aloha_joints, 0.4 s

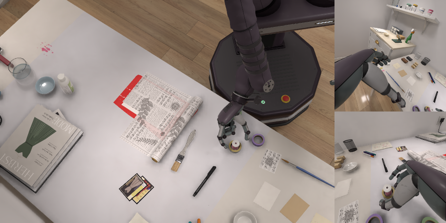R joints 8 39 0 117 47 -48 19, 615 -329 800, 64 15 -75, 23 -97 0, 43, tips 15 1 140, 15 83 141, 7 35 79, -9 32 70, -22 31 62. L joints -31 18 -11 126 18 -21 35, 603 16 1021, 34 -74 -58, -91 -42 -1, 114, tips 15 24 137, 21 -109 141, 4 -109 141, -13 -110 136, -28 -111 118. Torso joints 491. Camera 1136 -549 2209, -44 -1 -90, 12 99 -7
[-0.546, 0.313, -0.192, 2.205, 0.320, -0.367, 0.612, 1.00, 0.015, 0.024, 0.137, 0.021, -0.109, 0.141, 0.004, -0.109, 0.141, -0.013, -0.110, 0.136, -0.028, -0.111, 0.118, 0.137, 0.680, -0.003, 2.043, 0.825, -0.836, 0.325, 0.38, 0.015, 0.001, 0.140, 0.015, 0.083, 0.141, 0.007, 0.035, 0.079, -0.009, 0.032, 0.070, -0.022, 0.031, 0.062, 0.491]

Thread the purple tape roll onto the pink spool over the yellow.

[-0.546, 0.314, -0.192, 2.203, 0.320, -0.366, 0.612, 1.00, 0.015, 0.024, 0.137, 0.021, -0.109, 0.141, 0.004, -0.109, 0.141, -0.013, -0.110, 0.136, -0.028, -0.111, 0.118, -0.039, 0.700, 0.050, 2.033, 1.247, -1.043, 0.269, 0.38, 0.015, 0.001, 0.140, 0.015, 0.084, 0.141, 0.007, 0.035, 0.080, -0.009, 0.032, 0.069, -0.022, 0.031, 0.062, 0.491]
